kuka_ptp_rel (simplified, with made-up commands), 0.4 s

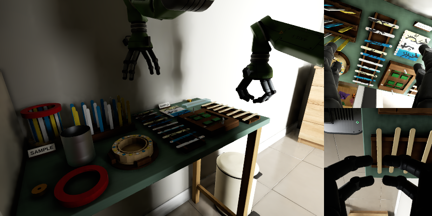R joints -3 -23 13 123 121 147 120, 317 -184 78, 0 1 -100, 100 7 0, 13, tips 18 -14 131, 18 14 130, -18 14 130, -18 -14 130. L joints -5 11 66 28 48 -132 162, 588 151 197, 0 0 -100, 32 -95 0, 126, tips 18 74 147, 18 -74 147, -18 -74 147, -18 74 147. Torso joints 768. Base. Camera -18 440 280, 81 -50 -33, -54 -84 -4

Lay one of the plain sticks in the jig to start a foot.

R: PTP_REL {A1 -0.10, A2 0.02, A3 -0.03, A4 0.18, A5 -0.34, A6 0.41, A7 -0.24}
R: GRIP(13.3)
L: PTP_REL {A1 0.07, A2 -0.33, A3 0.34, A4 0.15, A5 0.18, A6 -0.27, A7 0.11}
SET_torso({t1 -38.0})
